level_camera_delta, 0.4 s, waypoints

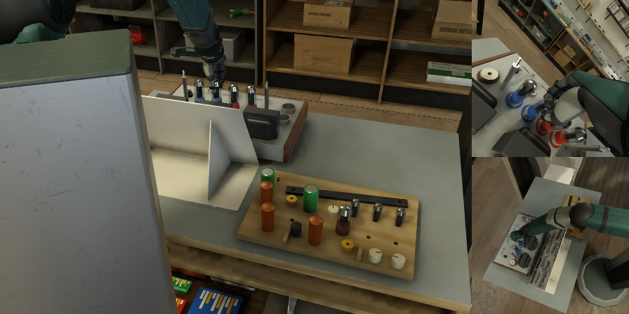R -77 615 1201, 1 100 0, 25 -1 97, 23, tips 16 28 124, 24 66 125, 6 66 125. Base. Camera 767, -2 59 81, 100 3 0

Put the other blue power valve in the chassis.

R499506499500500500485t501513497i499493498m500494498 B500500500
